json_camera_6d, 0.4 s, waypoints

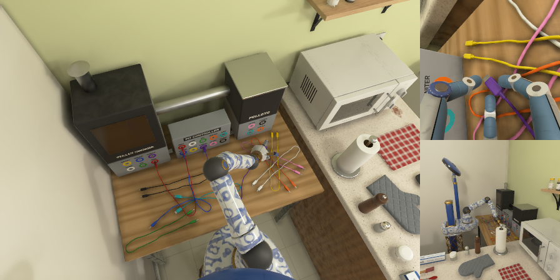R 304 44 1473, 43 -25 87, -35 84 41, 29, tips 0 -23 147, 19 11 147, -19 11 147. Base. Camera 1335, -1 -49 -87
{"arm": {"position": [0.304, 0.044, 1.473], "rotation": [0.833, 0.479, -0.278, -0.347, 0.842, 0.412], "gripper": 0.029, "thumb": [0.000, -0.023, 0.147], "index": [0.019, 0.011, 0.147], "middle": [-0.019, 0.011, 0.147]}, "base": [0.000, 0.000, 0.000]}

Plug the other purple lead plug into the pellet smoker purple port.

{"arm": {"position": [0.305, 0.048, 1.482], "rotation": [0.833, 0.479, -0.277, -0.347, 0.842, 0.413], "gripper": 0.029, "thumb": [0.000, -0.023, 0.147], "index": [0.020, 0.011, 0.147], "middle": [-0.020, 0.011, 0.147]}, "base": [0.000, 0.000, 0.000]}
